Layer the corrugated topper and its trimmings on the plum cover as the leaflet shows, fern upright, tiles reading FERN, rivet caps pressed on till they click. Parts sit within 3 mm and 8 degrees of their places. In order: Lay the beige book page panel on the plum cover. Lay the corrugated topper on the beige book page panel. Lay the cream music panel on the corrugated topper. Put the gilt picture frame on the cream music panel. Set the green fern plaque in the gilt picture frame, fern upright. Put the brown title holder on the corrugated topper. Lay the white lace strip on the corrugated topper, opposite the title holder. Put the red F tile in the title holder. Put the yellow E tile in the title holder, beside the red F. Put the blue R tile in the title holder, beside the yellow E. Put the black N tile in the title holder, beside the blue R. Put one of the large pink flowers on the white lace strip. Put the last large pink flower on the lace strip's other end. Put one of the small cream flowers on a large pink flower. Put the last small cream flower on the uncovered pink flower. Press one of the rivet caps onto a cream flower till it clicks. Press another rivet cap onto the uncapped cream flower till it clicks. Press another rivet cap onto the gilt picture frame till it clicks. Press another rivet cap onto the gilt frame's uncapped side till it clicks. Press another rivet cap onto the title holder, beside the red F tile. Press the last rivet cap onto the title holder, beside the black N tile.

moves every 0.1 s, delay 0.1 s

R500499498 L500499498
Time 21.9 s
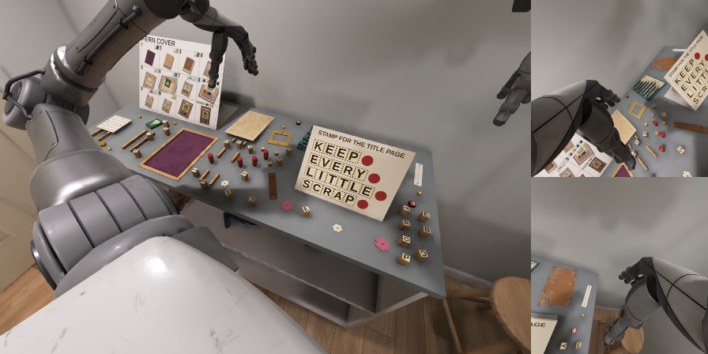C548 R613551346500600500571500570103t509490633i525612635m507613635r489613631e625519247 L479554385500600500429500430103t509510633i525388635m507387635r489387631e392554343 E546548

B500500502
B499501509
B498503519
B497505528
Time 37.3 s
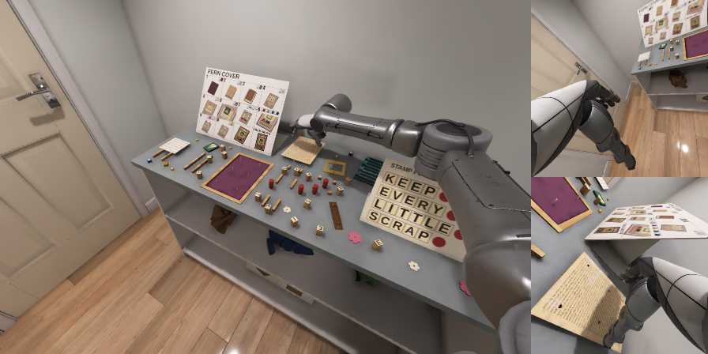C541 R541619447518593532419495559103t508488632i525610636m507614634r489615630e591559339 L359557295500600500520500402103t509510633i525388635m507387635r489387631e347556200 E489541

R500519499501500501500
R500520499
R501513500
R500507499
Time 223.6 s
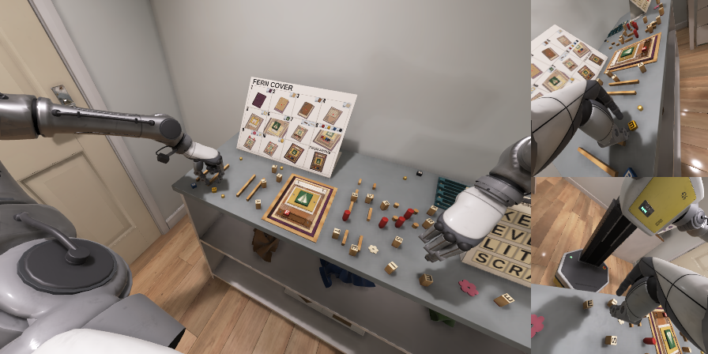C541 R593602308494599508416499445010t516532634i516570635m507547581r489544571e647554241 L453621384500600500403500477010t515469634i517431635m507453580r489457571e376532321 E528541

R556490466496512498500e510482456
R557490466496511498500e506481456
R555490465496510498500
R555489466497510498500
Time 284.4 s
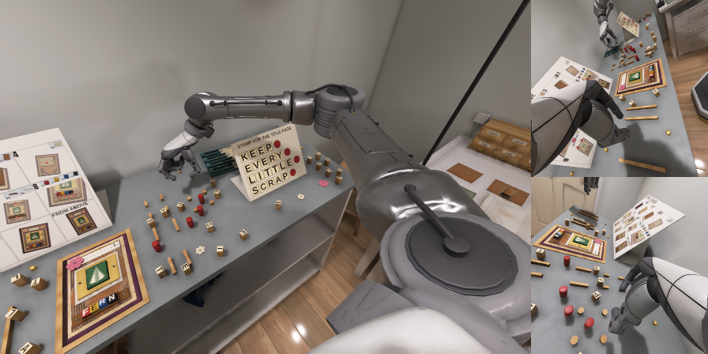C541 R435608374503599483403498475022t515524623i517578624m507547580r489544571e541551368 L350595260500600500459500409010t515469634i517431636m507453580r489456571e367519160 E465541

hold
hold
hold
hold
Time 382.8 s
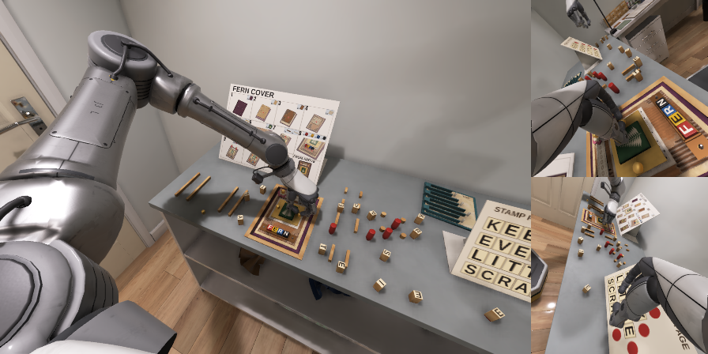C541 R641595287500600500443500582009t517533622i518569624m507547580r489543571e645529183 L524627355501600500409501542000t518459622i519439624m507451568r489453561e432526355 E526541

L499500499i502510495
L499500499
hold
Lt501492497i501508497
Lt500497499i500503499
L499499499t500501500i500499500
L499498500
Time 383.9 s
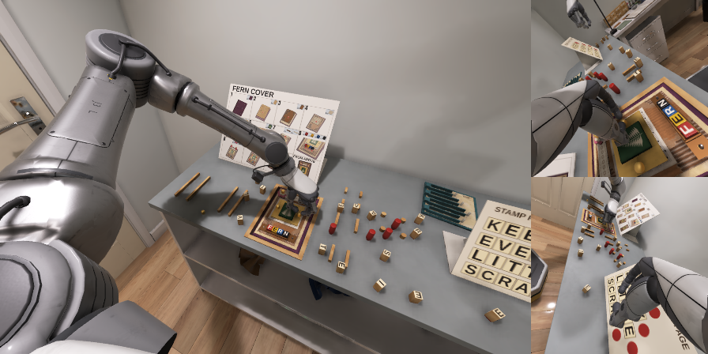C541 R641595286500600500443500582009t517533622i518569624m507547580r489543571e645529182 L524626355501600500409501542001t518461623i519437624m507451568r489453561e431526355 E526541

L497488500t499506500m500502508r500503507
L491486503m500500507r500502506
L480487508500499500500t500501500i500500499m500500505r500501504
L465491515499497500500t500501500i500500499r500500503
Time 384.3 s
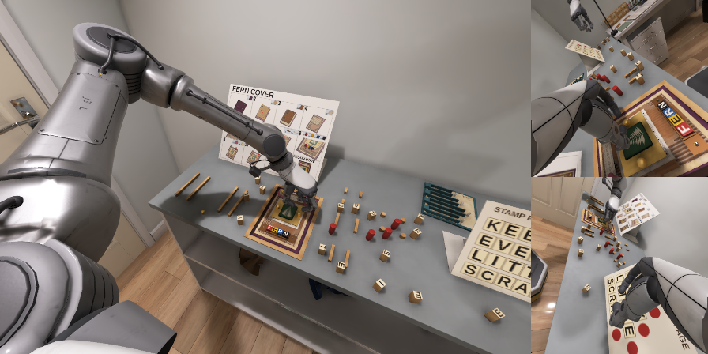C541 R641595286500600500443500582009t517533622i518569624m507547580r489543571e645529182 L522621356501600500409501542009t517467623i518431624m507453577r489457569e429523354 E526541

L452494522499494500500m500500502e458503487
L444497526499489500500e456501483
L442499527498484501500e457499480
L441500527497480501500e459498478
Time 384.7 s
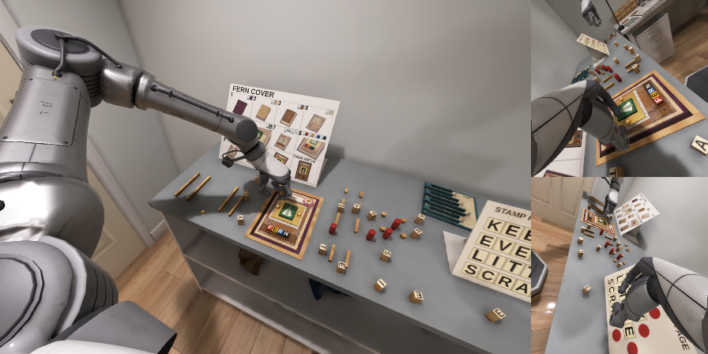C541 R641595286500600500443500582009t517533622i518569624m507547580r489543571e645529182 L502619365501600499405502531009t517468623i518431623m507453580r489456571e412523348 E526541

L441500528497477501500e462498477
L441500528497475501500e465498476
L440500528497474501500e468498476
L440499527497473500500e471498476
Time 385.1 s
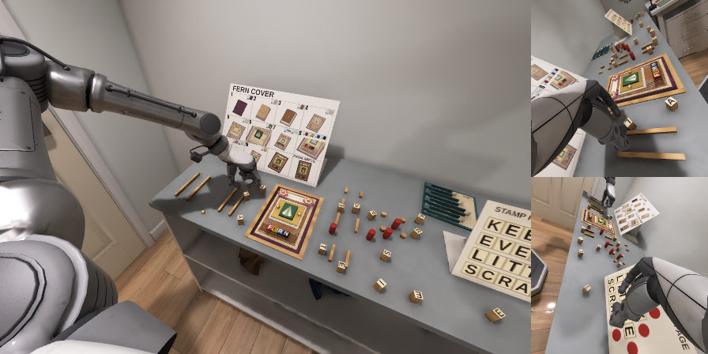C541 R641595286500600500443500582009t517533622i518569624m507547580r489543571e645529182 L477619377502600495400502497009t517468623i518431623m507453580r489456571e395522337 E526541

L441499527497473500500e475498477
L441499528497472500500e478499478
L441500528497471500500e481500480
L441500528498471499500e484500482
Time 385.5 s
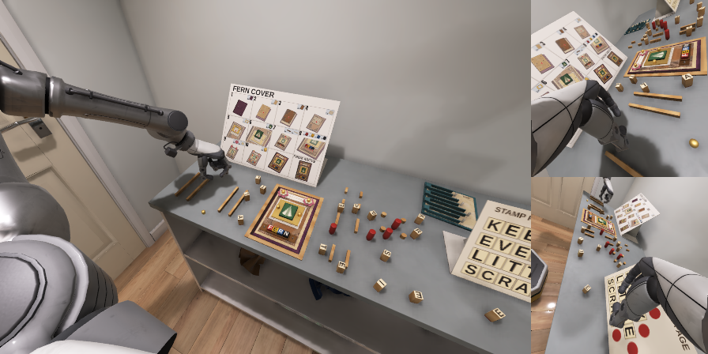C541 R642595286500600500443500582009t517533622i518569624m507547580r489543571e646529183 L450619390506599491412501453009t517468623i518431623m507453580r489456571e381522324 E526541

L443499530498471499500e489500487
L452499539498472498500
L466500548498473498500
L488500556499474499500e527498529
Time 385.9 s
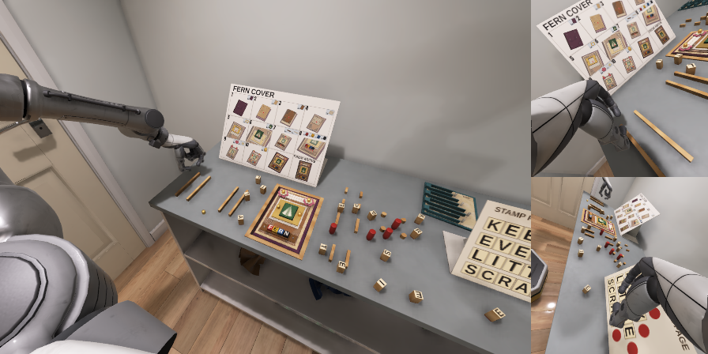C541 R642594287500600500443500582009t517533622i518569624m507547580r489543571e646529183 L431619403513599490434501425009t517468623i518431623m507453580r489456571e379522322 E526541

L509500560499475499500e543493540
L523498561500476499500
L527498559500478499500
L528497558501481499500
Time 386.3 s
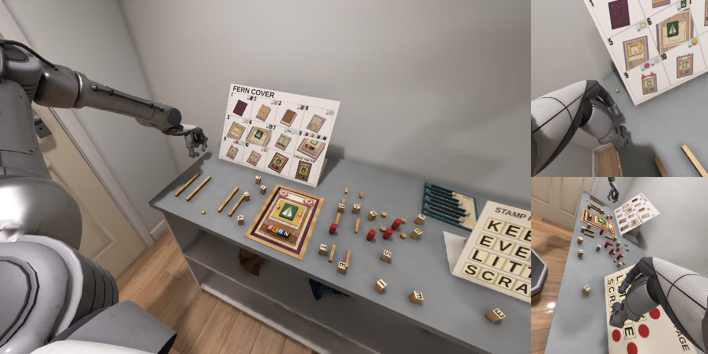C541 R642595286500600500443500582009t517533622i518569624m507547580r489543571e646529182 L434620427518598493465500406009t517468623i518431623m507453580r489456571e393522335 E526541

L528499557502484499500
L526501550502490500500e549525531
L522504540e538532523
L515506526
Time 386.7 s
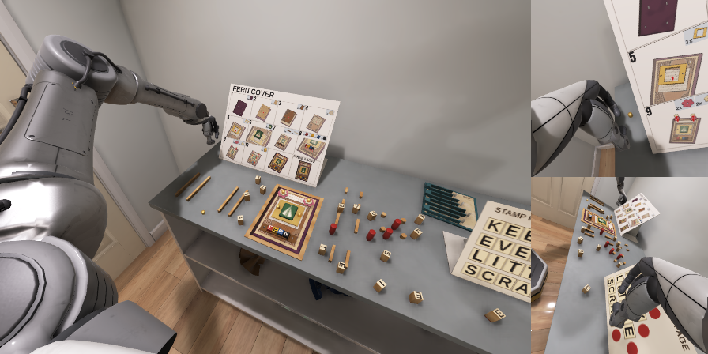C541 R641595286500600500443500582009t517533622i518569624m507547580r489543571e645529182 L444620449521598496483500401009t517468623i518431623m507453580r489456571e413527349 E526541

L509508513
L505505505
L503502501
hold
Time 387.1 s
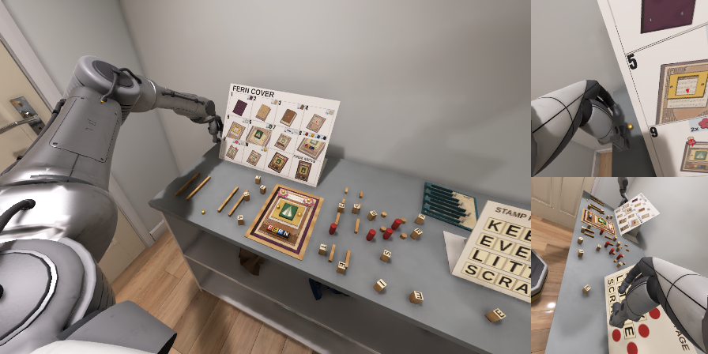C541 R641595286500600500443500582009t517533622i518569624m507547580r489543571e645529182 L447623455521598497483500401009t517468623i518431623m507453580r489456571e420536353 E526541

L501500499
hold
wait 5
L501498498
hold
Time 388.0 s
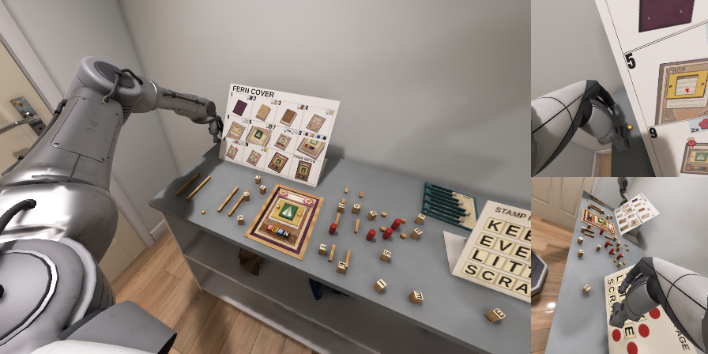C541 R641595286500600500443500582009t517533622i518569624m507547580r489543571e645529182 L448623455520598497483501401009t517468623i518431623m507453580r489456571e420536353 E526541

hold
hold
L502509498
L505519497
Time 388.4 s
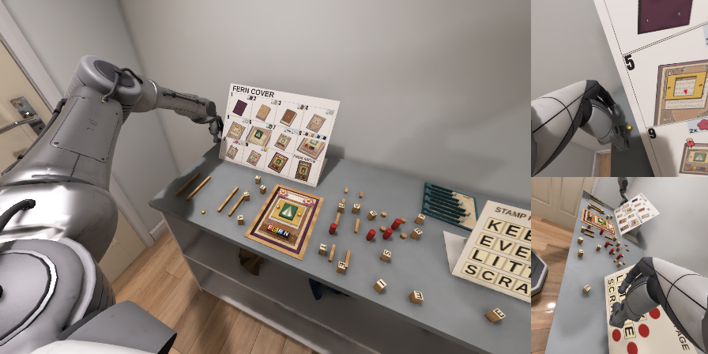C541 R641595286500600500443500582009t517533622i518569624m507547580r489543571e645529182 L448623455520598497483501401009t517468623i518431623m507453580r489456571e420536353 E526541

L505520497
L502513498
L500506499
L500502499
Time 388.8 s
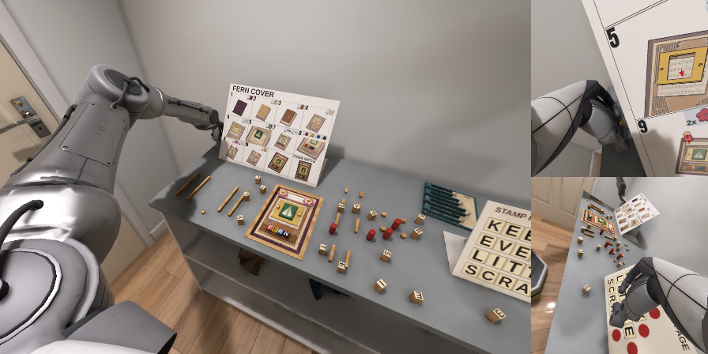C541 R641595286500600500443500582009t517533622i518569624m507547580r489543571e645529182 L449630455520598497483501401009t517468623i518431623m507453580r489456571e422540354 E526541

hold
L500500498
Lt501497500i500501501
Lt501494500i500504501
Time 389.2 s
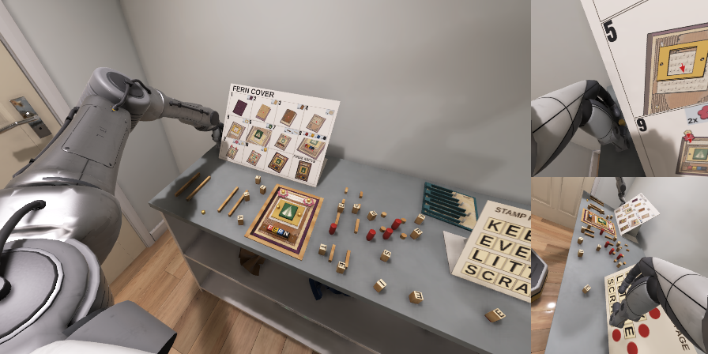C541 R641595286500600500443500582009t517533622i518569624m507547580r489543571e645529182 L450631455520598497483501401009t517468623i518431623m507453580r489456571e422541354 E526541

Li500505500
Lt501494500i501506500
Lt501494500i501506500
Lt501494500i501505500
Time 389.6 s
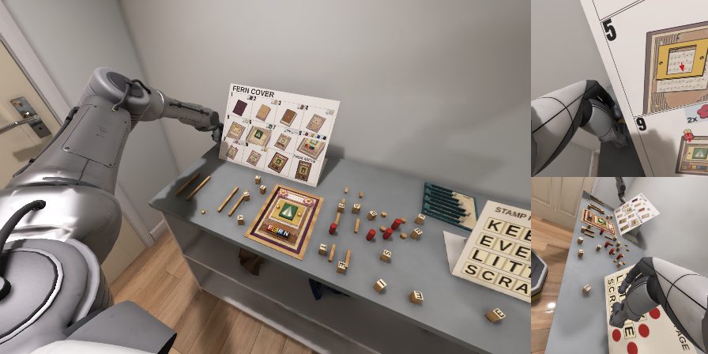C541 R641595286500600500443500582009t517533622i518569624m507547580r489543571e645529182 L450631455520598497483501401001t518462623i519436624m507453580r489456571e422541354 E526541

Lt500498499i500501499
Lt500496498i500504497m500500499r500500499
Lt501495498i501506497m500500496r500500497
Li501505498
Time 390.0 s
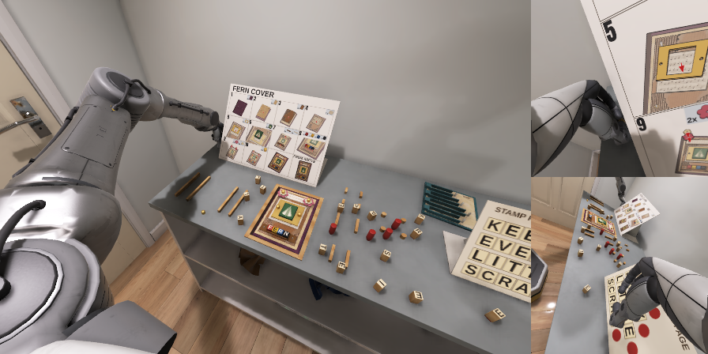C541 R641595286500600500443500582009t517533622i518569624m507547580r489543571e645529182 L450631455520598497483501401000t518459623i519438624m507453580r489456571e422541354 E526541

Lm500500496r500500497
L500497499t500497499i500503499m500500497r500500497
L500495499m500500497
L500493499r500499498
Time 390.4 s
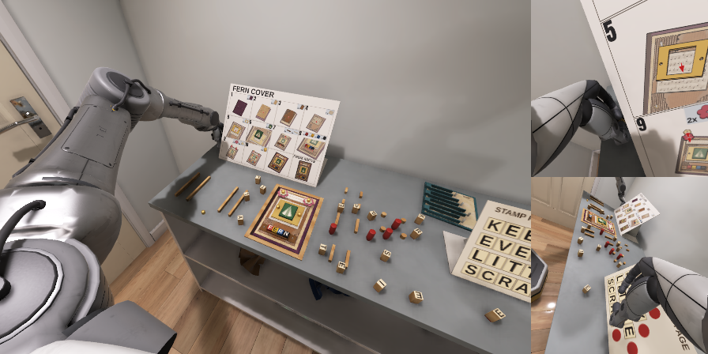C541 R641595286500600500443500582009t517533622i518569624m507547580r489543571e645529182 L450630455520598497483501401000t518459623i519438624m507453574r489456566e422540354 E526541

L500491498
L500488498
L500487499
L499491499
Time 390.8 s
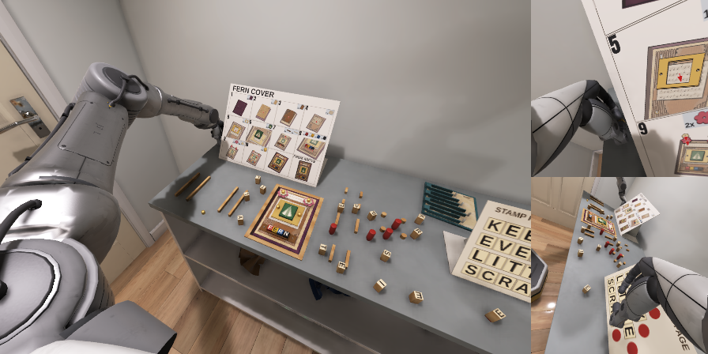C541 R641595286500600500443500582009t517533622i518569624m507547580r489543571e645529182 L450627455520598498483501401000t518459623i519438624m507453573r489455565e421538354 E526541

hold
L500498498
hold
hold
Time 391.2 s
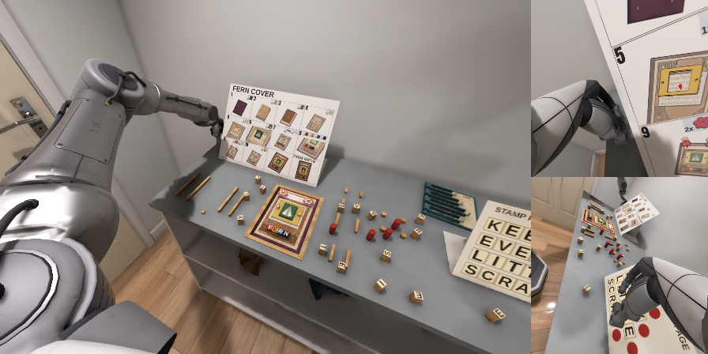C541 R641595286500600500443500582009t517533622i518569624m507547580r489543571e645529182 L450625455520598497483501401000t518459623i519438624m507453573r489455565e421537354 E526541

L496491492t500496498
L491484482500501500500t500495498i501504498e489476493
L484485465500506500500t500495498i501505498m500499499r500499499e471472484
L478491451499513500500t500495498m500499498r500499498e454482477
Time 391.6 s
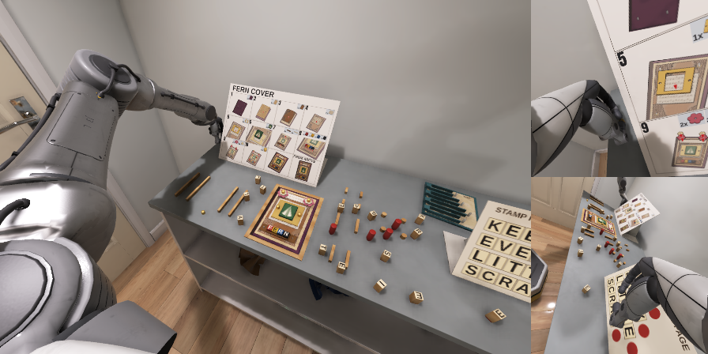C541 R641595286500600500443500582009t517533622i518569624m507547580r489543571e645529182 L447622450520598497482501402000t518459623i519438624m507453573r489455565e415528350 E526541

L474497443499523499500t500494497i501506497m500499497r500499498e438503469
L473499443499531499500t500493497i501507496r500499498e436520466
L473499447499534500500t500492497i501508496m500500498r500499498e449523470
L476497450499536499500t500491497i501509496m500500498e465518476
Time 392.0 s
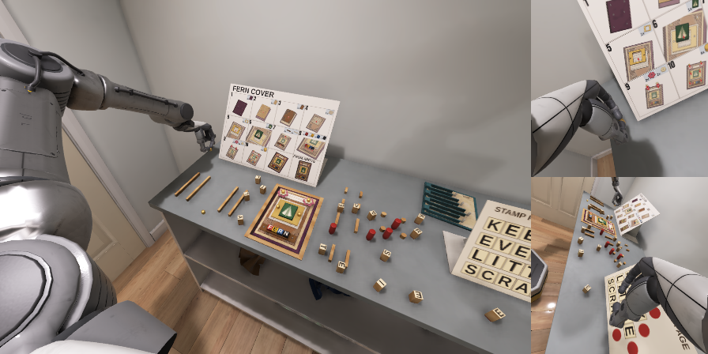C541 R641595286500600500443500582009t517533622i518569624m507547580r489543571e645529182 L439621430518598492455501411000t518459622i519438624m507452570r489454563e396528340 E526541

L482497452499536499500t501490496r500500499e478512484
L487497453499536499500t501490496i502509496r500500499
L497498454499536499500t501489495i502510495
L506499455498536499500t501489496
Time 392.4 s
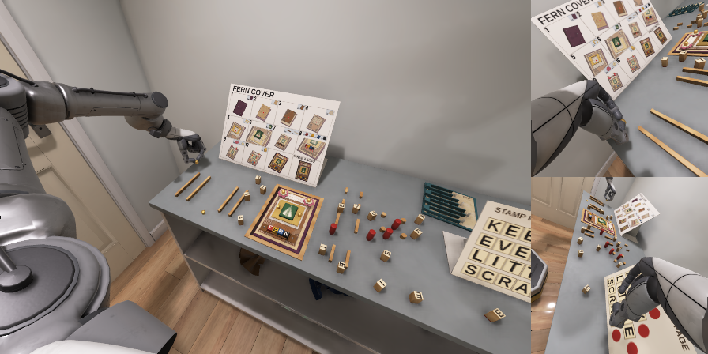C541 R642595286500600500443500582009t517533622i518569624m507547580r489543571e646529182 L431621410511598485418501443000t518459623i519439624m507452568r489453561e384533330 E526541

L517499459498536499500t501489496
L526499463498535500500t501489496e511505512
L532500467499536500500t501489495e516505516
L535499470499536500500t501489495e520506519
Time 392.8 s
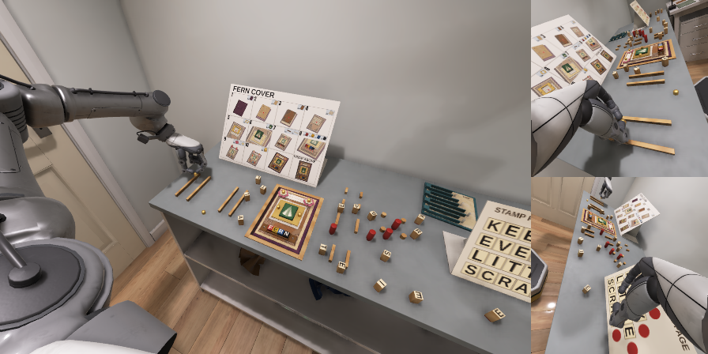C541 R642595286500600500443500582009t517533622i518569624m507547580r489543571e646529183 L437620393503598480400501491000t518459623i519439624m507452568r489453560e384534331 E526541

L537499470499536500500t501489495e523506521
L537499470499535500500t501489495e524507521
L537499470499535500500t500489495e526507521
L538499469499535500500t500489495e529507522
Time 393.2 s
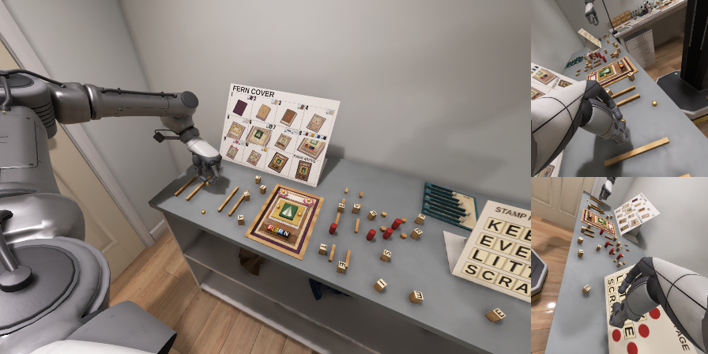C541 R641595286500600500443500582009t517533622i518569624m507547580r489543571e645529182 L451620381493598482409501541000t518459623i519438624m507452568r489453560e391536337 E526541

L540499468499535500500t500489495e532506522
L541499467499535500500t500489495e535507522
L542499466499535500500t500491496i502509496e538506521
L545499463500535500500t500490496i502510495e544506522
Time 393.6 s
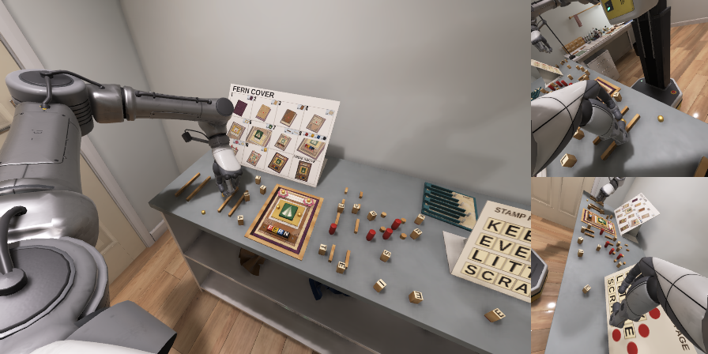C541 R641595286500600500443500582009t517533622i518569624m507547580r489543571e645529182 L467620369484598487440501580000t518459623i519438624m507452568r489453560e403538346 E526541

L547499461500533500500t500489496e548506521
L548500460499529500500t500489496e551507519
L543501464499518500500t500490496e543508514
L535503470500508499500t500490495e532507509
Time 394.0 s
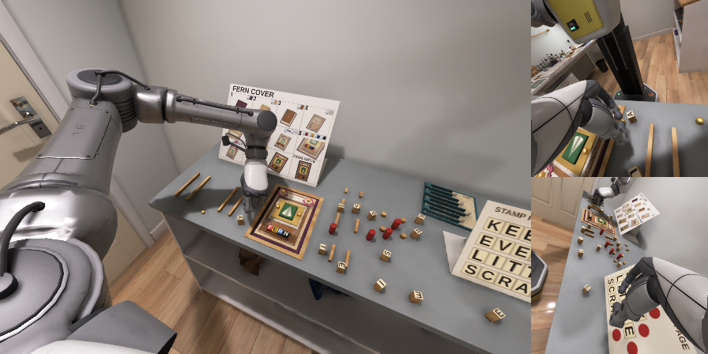C541 R641595286500600500443500582009t517533622i518569624m507547580r489543571e645529182 L486620353479598495484501599000t518458623i519438624m507452568r489453560e421540354 E526541

L521505480t500490495
L511507489t500490495
L504505495t500490496
L501503498t500493497i501508496
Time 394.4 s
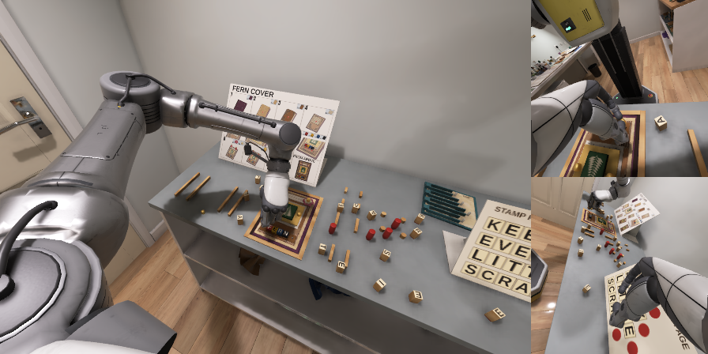C541 R641595286500600500443500582009t517533622i518569624m507547580r489543571e645529182 L497622345479598497491501600000t518458623i519438624m507452568r489453560e430542357 E526541

Lt500495498i501505498
Lt500495498m500500501r500500501
Lt500495498r500501501
L499499500t499495498m500500502r500501502
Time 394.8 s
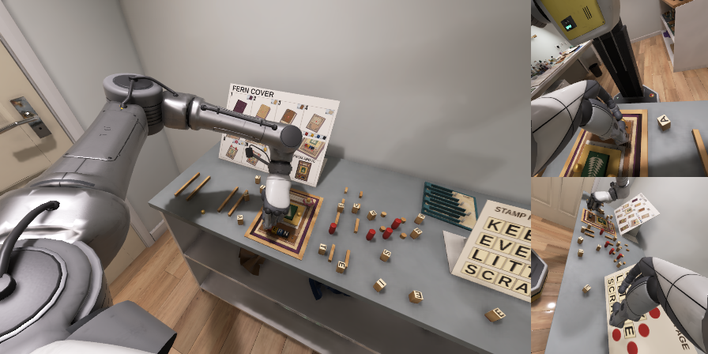C541 R641595286500600500443500582009t517533622i518569624m507547580r489543571e645529182 L498623344480598497491501600000t518459623i519438624m507452568r489453561e431543357 E526541

Lt499495498
Lt499495498
Lt499495498
Lt499495498
Lt499495498
Lt499495498
L498500500t499495498
L497500500t499495498
hold
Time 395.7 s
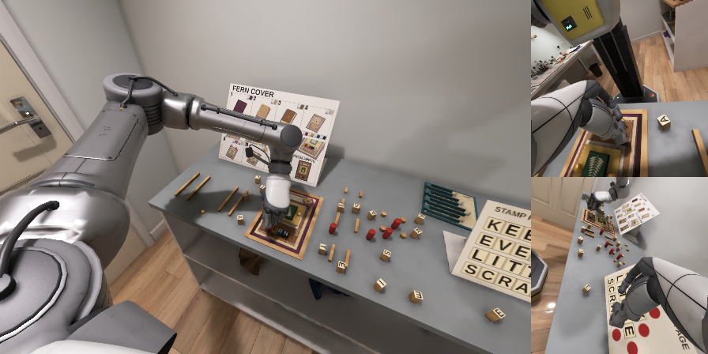C541 R641595286500600500443500582009t517533622i518569624m507547580r489543571e645529182 L498623344480598497491501600000t518459623i520438624m507452570r489454562e431543357 E526541

hold
hold
L498504500501500498500
L498508499502500495500
L498508499502500496500
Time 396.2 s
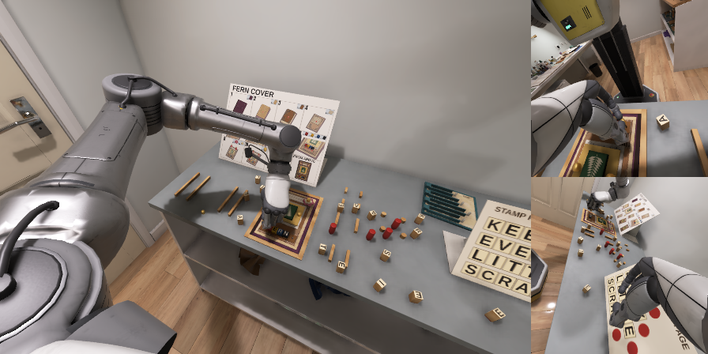C541 R641595286500600500443500582009t517533622i518569624m507547580r489543571e645529182 L498624344481598497491501600000t518459623i520438624m507452570r489454562e430543357 E526541

L498505500
L499504499
L499504499
L499504499
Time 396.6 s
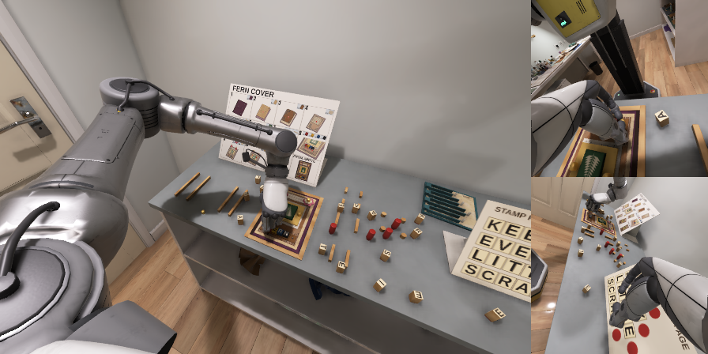C541 R641595286500600500443500582009t517533622i518569624m507547580r489543571e645529182 L498627344484599499491500600000t518459623i520438624m507452570r489454562e429544357 E526541

L499504500
L498506500t500494498i500506497
L498506500t500492497m500500499r500500499
L498506500t500491497i501507497m500500498r500499498
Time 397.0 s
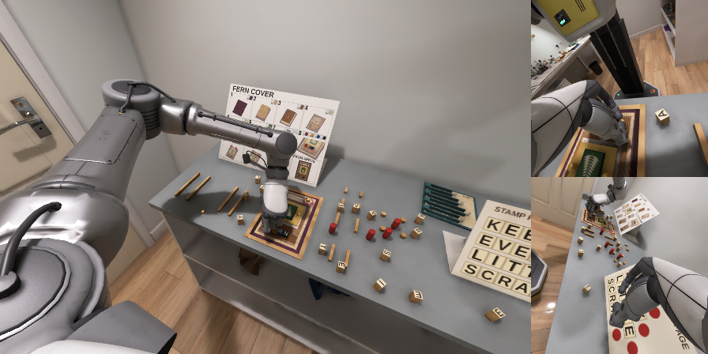C541 R641595286500600500443500582009t517533622i518569624m507547580r489543571e645529183 L498628345484599499491500600000t518459622i519439624m507452570r489454562e429545357 E526541

L498505500t500490497i501508497
L498502500t501489497i502509497
L498500500t501489496i502510496
Lt501489496
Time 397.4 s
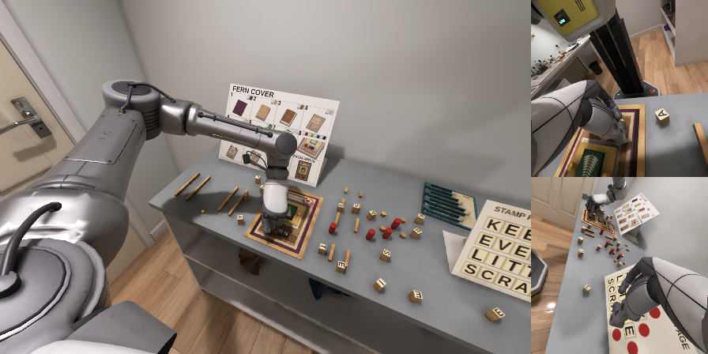C541 R641595287500600500443500582009t517533622i518569624m507547580r489543571e645529183 L498628345484599499491499600000t518459622i519439624m507452568r489453561e429545357 E526541

Lt500489496
Lt500489496
Lt500489496
Lt500492497i501508497
L498500499t500497499i500503499
Lt500501500i500499500
L498499500
L498498500t500501500i500498500
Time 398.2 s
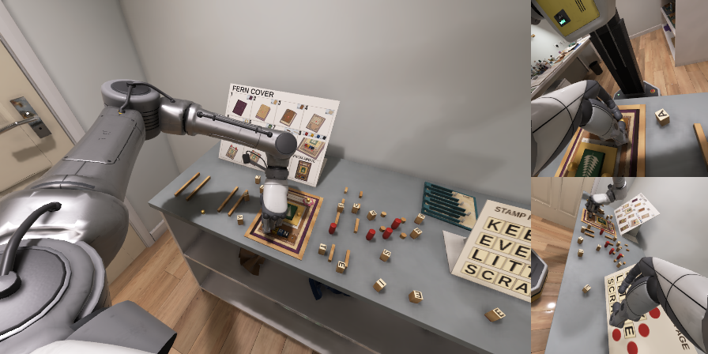C541 R641595286500600500443500582009t517533622i518569624m507547580r489543571e645529182 L498628344484599499491500600000t518459623i519438624m507452568r489453561e428545357 E526541

L499496500t500502500i500498500
L499495499t500503500i500497500
L499491499t499507500i499494500m500501505r500502505e502492500
L498488500m500500506r500501506
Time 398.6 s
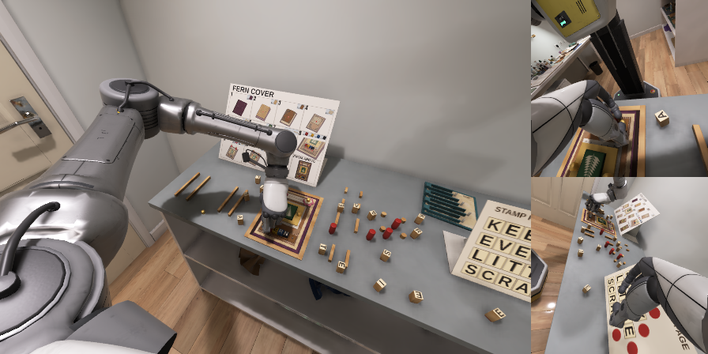C541 R641595286500600500443500582009t517533622i518569624m507547580r489543571e645529182 L498626344484599499491500600002t518462623i519435624m507452568r489454561e428545356 E526541

L492486502500500499500i499497500m500500507r500501506
L483486505m500500506r500501505
L468490510500500498500m499501505r500502504
L456495514500500496500r500501503
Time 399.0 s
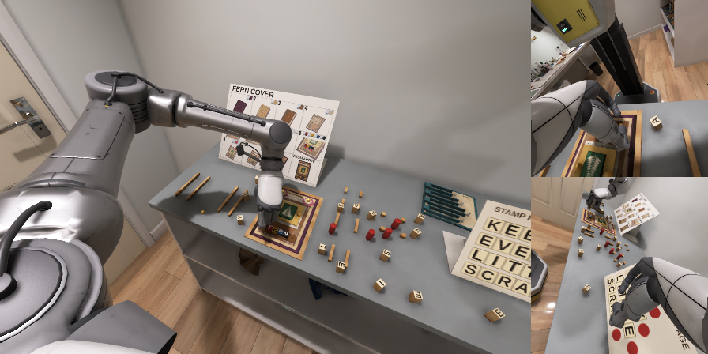C541 R641595286500600500443500582009t517533622i518569624m507547580r489543571e645529182 L493621346485599499491499600009t517467623i518431624m507453577r489456569e424541355 E526541

L447498517500500494500m500500502e455493482
L443499519500500494500r500500501e455493479
L442500518500500494500e457494477
L445500517500500494500e462495477
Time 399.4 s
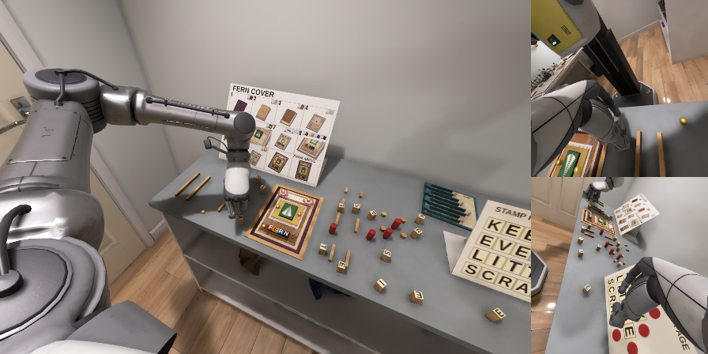C541 R641594286500600500443500582009t517533622i518569624m507547580r489543571e645529182 L472620353494600499491500600009t517467623i518431624m507453580r489457571e406537348 E526541

L453501515500500496500e473496482
L463502512500500498500e482498487
L475504508e492499494
L486505505500501500500e497502498
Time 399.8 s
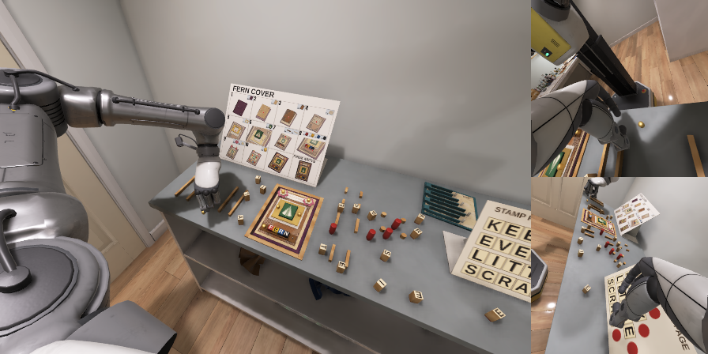C541 R642595286500600500443500582009t517533622i518569624m507547580r489543571e646529182 L454621359500600499490501600009t517467623i518431624m507453580r489457571e393535339 E526541

L494504502
L497502500
hold
L499500499
hold
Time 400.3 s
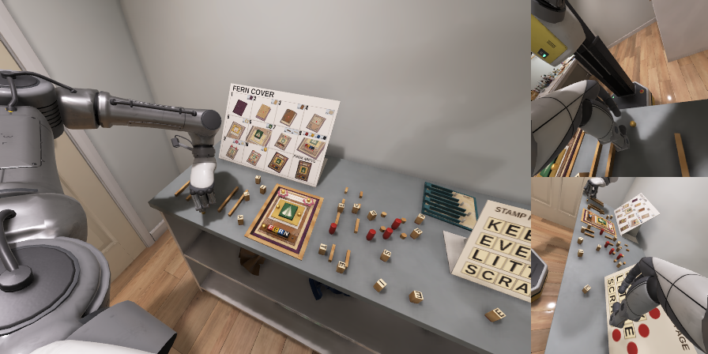C541 R641594286500600500443500582009t517533622i518569624m507547580r489543571e645529182 L451622360500600499491501600009t517467623i518431624m507453580r489457571e392536338 E526541

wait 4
L500499499
hold
hold
hold
L495509498
L492518497500499500500
